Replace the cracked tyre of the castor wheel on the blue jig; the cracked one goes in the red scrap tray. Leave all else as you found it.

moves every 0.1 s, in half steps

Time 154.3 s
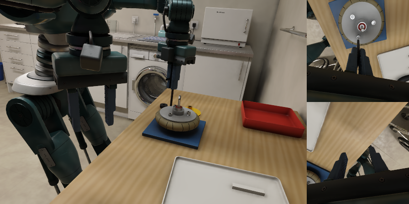C523 R477552340500600500413500450049e405489320 L519555410500600500558500419005e515492485

L499498504500610500500
L499498504500610500500
L500500504500610498500
L502500504498606498500
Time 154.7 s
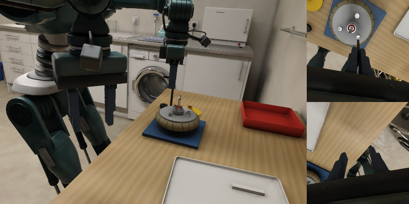C523 R477552340500600500413500450049e405489320 L519554411500600500479500402005e515492486

L502500502500588500500
L500500502500566500500
L498500500500538500500
L500500500
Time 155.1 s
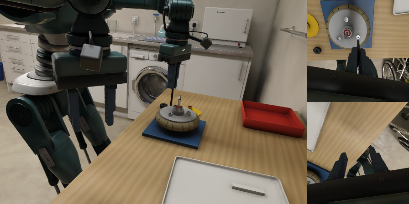C523 R477552340500600500413500450049e405489320 L519554412500600500442500419005e515493486

hold
hold
L502510500500484500500
L502520500500468500500
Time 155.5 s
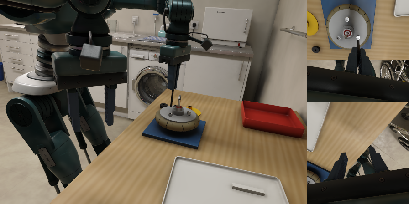C523 R477552340500600500413500450049e405489320 L519555412500600500446500416005e515493486

L500526498500462500500
L500524498500464500500
L500514500500478500500
hold
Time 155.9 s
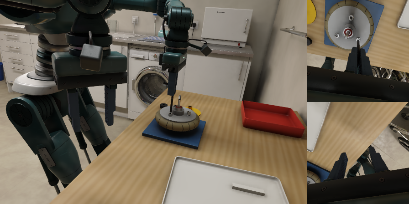C523 R477552340500600500413500450049e405489320 L519560411500600500467500405005e515495485

hold
hold
L500502500
L500506498
L500510498
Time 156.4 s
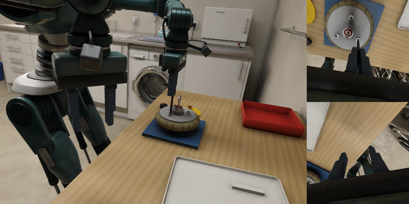C523 R477552340500600500413500450049e405489320 L519561411500600500467500406005e515496485

L500512500
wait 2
L500500500
hold
L500500500500498500500
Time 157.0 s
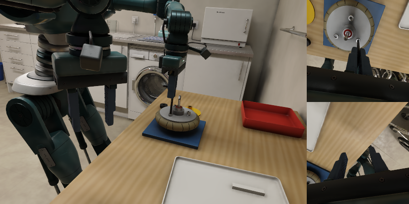C523 R477552340500600500413500450049e405489320 L520562411500600500467500406005e515497485

L500500500500486500500
L500500500500474500500
L500500498500464500500
L500500498500458500500
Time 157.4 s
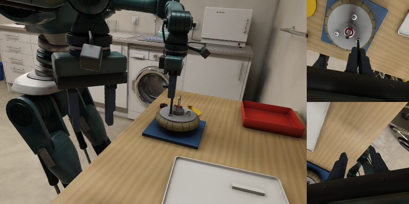C523 R477552340500600500413500450049e405489320 L519562411500600500484500401005e515497485

L500500498500450502500
L500500498500438502500
L500500498500418500500
L500500498502398500500
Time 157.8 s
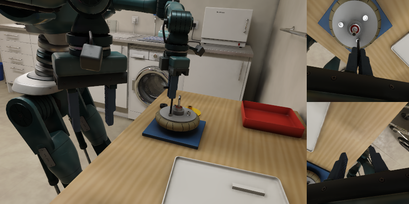C523 R477552340500600500413500450049e405489320 L520562411500600500532500405005e514497485

L502500498502388502500
L504500498500386502500
L504500498500386500500
L504500498500386500500
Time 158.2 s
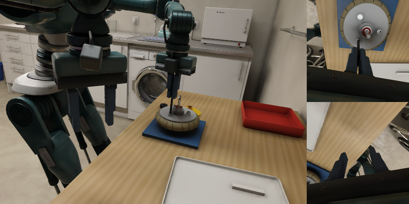C523 R477552340500600500413500450049e405489320 L520562410500600500593500462005e514497484

L504500500500386500500
L504500500500386500500
L504500500502384500500
L504500501502386502500
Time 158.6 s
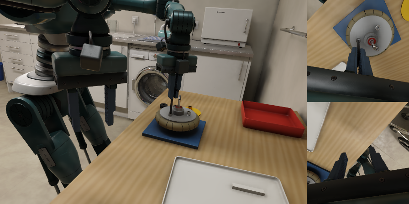C523 R477551340500600500413500450049e405489320 L521562410500600500589500546005e514497484

L502500502500386500500
L502500502500386500500
L502500502500386500500
L500500504500386500500e502492502
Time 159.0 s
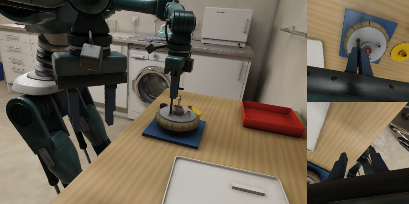C523 R477551340500600500413500450049e405489320 L521562411500600500533500594005e514498484

L500500504500386500500
L500500504500386502500
L498500502500386502500
L498500502500390500500
